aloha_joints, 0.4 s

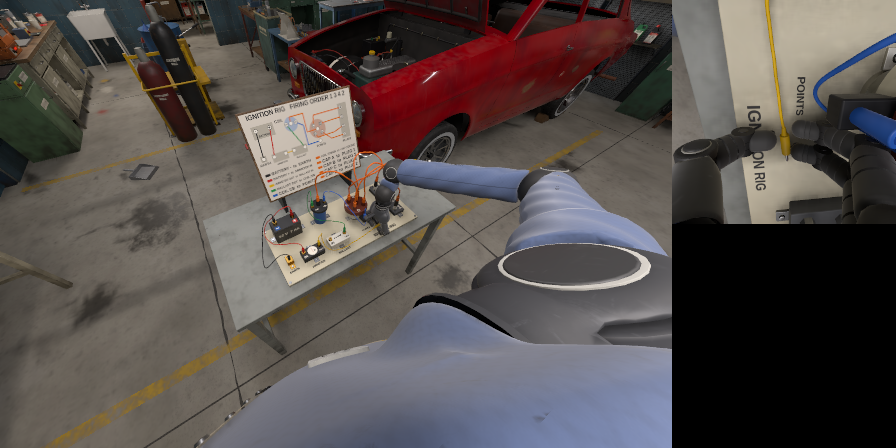R joints 42 63 -65 99 -70 -29 114, 641 -504 838, 9 -7 -99, 99 4 9, 16, tips 0 -20 157, 15 18 159, -15 19 160. Torso joints 914. Base. Camera 120 -40 1723, 56 -26 -79, -43 -90 0
[0.726, 1.096, -1.129, 1.725, -1.225, -0.503, 1.992, 0.11, 0.000, -0.020, 0.157, 0.015, 0.018, 0.159, -0.015, 0.019, 0.160, 0.914, 0.000, 0.000, 0.000]

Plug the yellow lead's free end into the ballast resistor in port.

[0.724, 1.094, -1.131, 1.726, -1.219, -0.513, 1.991, 0.04, 0.000, -0.017, 0.159, 0.015, 0.012, 0.160, -0.015, 0.012, 0.161, 0.913, 0.000, 0.000, 0.000]
